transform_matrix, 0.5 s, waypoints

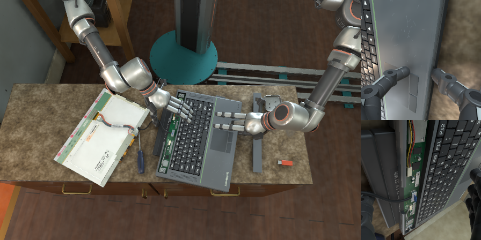R 560 270 704, 11 62 -78, -43 73 53, 126, tips 0 -76 145, 23 74 147, 0 74 146, -23 74 146. L 471 494 686, 15 -48 -86, -26 82 -51, 29, tips 0 24 145, 23 -102 130, 0 -23 147, -23 -101 130. Base. Camera 840 472 1568, -32 -19 -93, -50 87 -1
right matrix: -0.897 -0.429 0.107 0.560 -0.278 0.735 0.619 0.270 -0.344 0.525 -0.778 0.704; gripper: 0.126; thumb: 0.000 -0.076 0.145; index: 0.023 0.074 0.147; middle: 0.000 0.074 0.146; ring: -0.023 0.074 0.146
left matrix: -0.954 -0.256 0.154 0.471 -0.299 0.822 -0.485 0.494 -0.002 -0.508 -0.861 0.686; gripper: 0.029; thumb: 0.000 0.024 0.145; index: 0.023 -0.102 0.130; middle: 0.000 -0.023 0.147; ring: -0.023 -0.101 0.130
base: 0.000 0.000 0.000

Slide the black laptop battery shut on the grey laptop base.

right matrix: -0.897 -0.429 0.108 0.552 -0.278 0.735 0.619 0.295 -0.345 0.525 -0.778 0.704; thumb: 0.000 -0.073 0.146; ring: -0.023 0.074 0.147
left matrix: -0.954 -0.256 0.153 0.476 -0.298 0.822 -0.486 0.478 -0.002 -0.509 -0.860 0.687; gripper: 0.023; thumb: 0.000 0.023 0.145; index: 0.023 -0.103 0.129; ring: -0.023 -0.103 0.129
